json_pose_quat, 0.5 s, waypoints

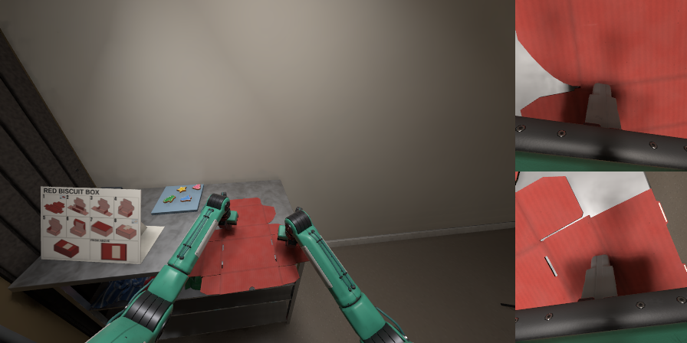R 606 -194 877, 30 0 -95, -26 -96 -8, 0. L 724 67 877, 25 -12 -96, -24 -97 5, 0. Base. Camera 141 -9 1543, 85 -9 -52, -11 -99 0
{"right": {"position": [0.606, -0.194, 0.877], "rotation": [0.021, -0.979, 0.134, -0.152], "gripper": 0.000}, "left": {"position": [0.724, 0.067, 0.877], "rotation": [0.043, 0.983, -0.118, 0.134], "gripper": 0.000}, "base": [0.000, 0.000, 0.000]}

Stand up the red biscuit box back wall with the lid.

{"right": {"position": [0.608, -0.199, 0.886], "rotation": [0.043, -0.979, 0.137, -0.146]}, "left": {"position": [0.722, 0.058, 0.884], "rotation": [0.048, 0.981, -0.127, 0.141], "gripper": 0.014}}
